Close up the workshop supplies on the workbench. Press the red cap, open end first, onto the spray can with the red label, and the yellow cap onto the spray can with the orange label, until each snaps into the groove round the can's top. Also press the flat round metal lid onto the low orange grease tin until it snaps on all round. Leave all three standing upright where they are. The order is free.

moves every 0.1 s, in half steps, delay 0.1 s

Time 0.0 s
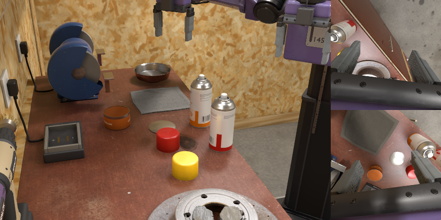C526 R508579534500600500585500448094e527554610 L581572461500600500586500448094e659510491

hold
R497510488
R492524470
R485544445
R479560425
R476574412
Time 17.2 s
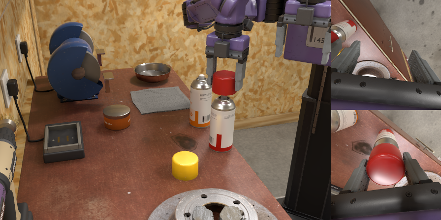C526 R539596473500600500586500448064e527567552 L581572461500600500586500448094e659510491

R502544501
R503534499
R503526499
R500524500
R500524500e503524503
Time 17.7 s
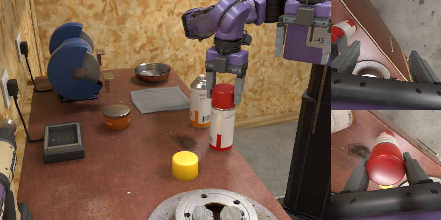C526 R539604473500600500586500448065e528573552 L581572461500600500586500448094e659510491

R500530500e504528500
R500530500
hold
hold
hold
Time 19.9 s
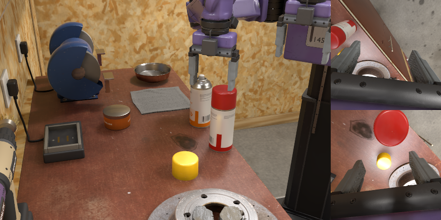C526 R526591459499600495593499463086e533563542 L581572461500600500586500448094e659510491

R426580421487464505500 L500500500
R442600428487464505500
R458616442487466505500
R473620453487468505500
R484610467489474504500
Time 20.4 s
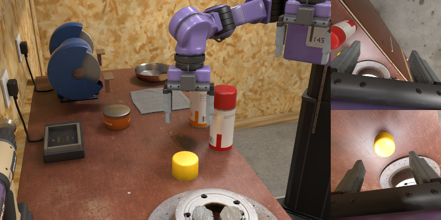C526 R514612445500599486599499489086e542568531 L581572461500600500586500448094e659510491

R493590477491482505500
R499556487495490502500
hold
hold
hold
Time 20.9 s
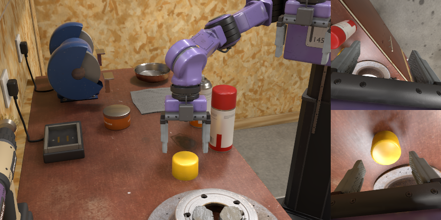C526 R513624442500598483600500498086e545573529 L581572461500600500586500448094e659510491

hold
R500520500
R502538501
R502556501
R503558499
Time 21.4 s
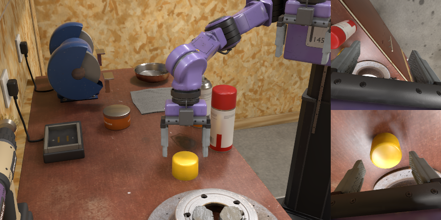C526 R513629442500598483600500498086e545576529 L581572461500600500586500448094e659510491

R500552500
R500540500
R500522500
R502510501
hold
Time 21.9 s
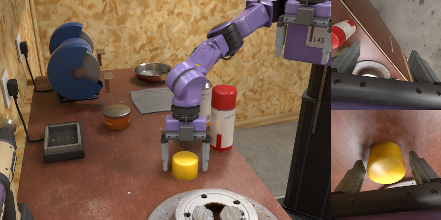C526 R513637442500598483600500498086e547579528 L581572461500600500586500448094e659510491

R500500500499500502476
hold
R500500500
hold
hold
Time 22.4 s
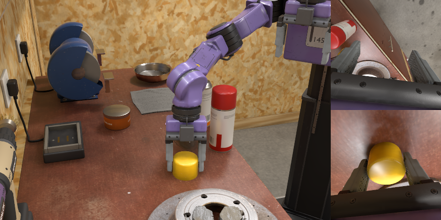C526 R513637442499598482600500498065e546579529 L581572461500600500586500448094e659510491

hold
R501474507
R503446517
R507408529
R509388539
R511376544501498498500
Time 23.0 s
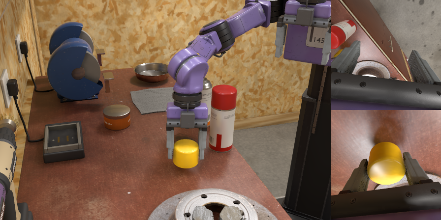C526 R514624446498598482600501498065e539577536 L581572461500600500586500448094e659510491

R512374547e461460544
R515376550e465460544
R516378558
R517384569
R519392581
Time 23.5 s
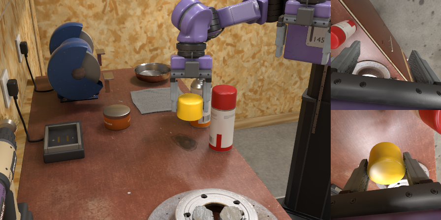C526 R517598457499598482600501498065e530568547 L581572461500600500586500448094e659510491

R522404593
R524416603
R526434613
R528452620
R530476625
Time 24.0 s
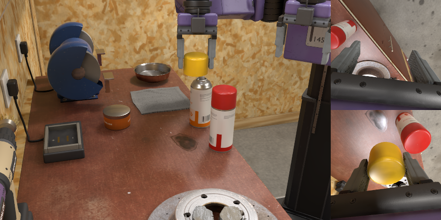C526 R522580479499598481600501498065e523563565 L581572461500600500586500448094e659510491

R529502627
R528536618
R524564603
R519576574
R511570549
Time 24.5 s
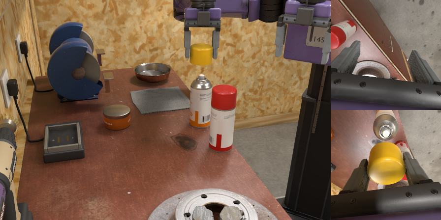C526 R527588503499598482600501498065e521567590 L581572461500600500586500448094e659510491

R506544525
R502520510
hold
hold
hold
R503516499
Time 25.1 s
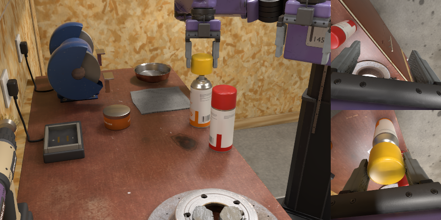C526 R528594507500598482600500498065e522568595 L581572461500600500586500448094e659510491

R503532499500500500504
R503546499
R502546501500500500490
R500540500
R500532500
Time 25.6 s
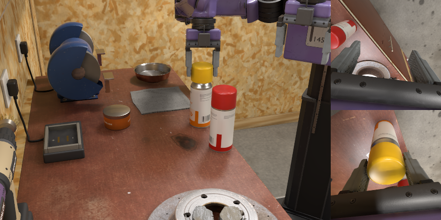C526 R528602506500598482600500498066e522570597 L581572461500600500586500448094e659510491

R500526500
R500522500
R502522501
R502528501
R501528503
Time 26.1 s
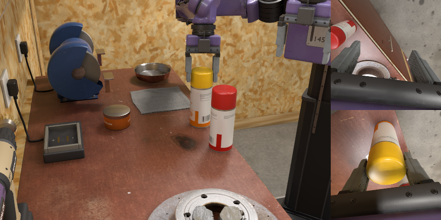C526 R528605506499598481600501499067e523570598 L582572461500600500586500448094e659510491

R499524502
hold
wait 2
R499510502
R499502502
hold
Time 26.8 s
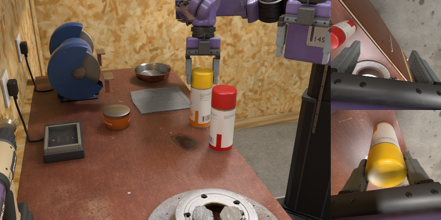C526 R528606506500598482600500498066e523570598 L581572461500600500586500448094e659510491

R497502501502500501520
hold
hold
hold
hold
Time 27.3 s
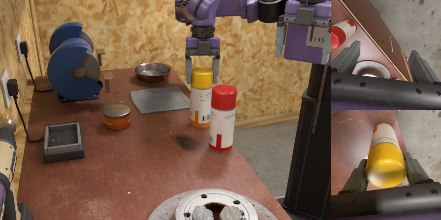C526 R528606506500598482600499498066e523570598 L581572461500600500586500448094e659510491

hold
R500496500500500500503
R502474505
R502446510500500500505
R506416520
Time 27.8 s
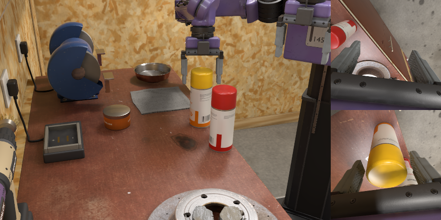C526 R528604507500598482600500498094e523569598 L581572461500600500586500448094e659510491

R513396530
R532396547
R546408560
R550432560
R543452550
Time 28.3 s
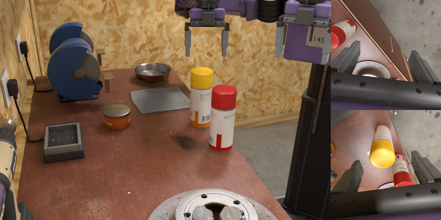C526 R533584515500598482600500498094e523563602 L581572461500600500586500448094e659510491

R527474532
hold
hold
hold
hold
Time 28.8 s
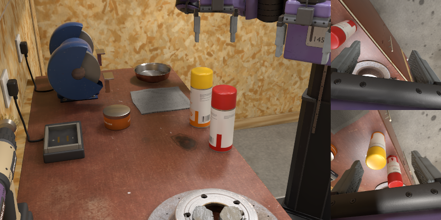C526 R538579521500598482600500498094e524562604 L581572461500600500586500448094e659510491

hold
hold
hold
hold
hold
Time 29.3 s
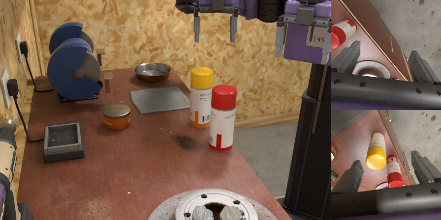C526 R538579521500598483600500498094e524562604 L581572461500600500586500448094e659510491

hold
hold
hold
hold
hold
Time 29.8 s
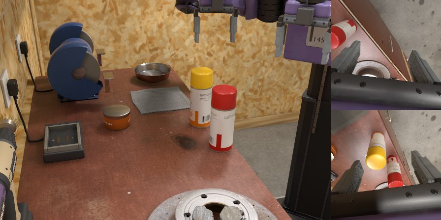C526 R538579521500598483600500498094e524562604 L581572461500600500586500448094e659510491

done
